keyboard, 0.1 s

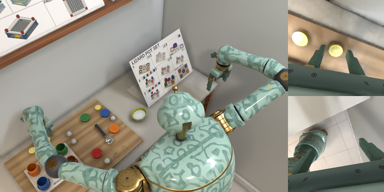R 392 1014 938, 0 100 -1, 81 1 58, 110. L -507 1169 692, 0 100 0, 59 0 80, 52. Base. Camera 1199, 0 77 64, 100 0 0

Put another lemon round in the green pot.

L> f2
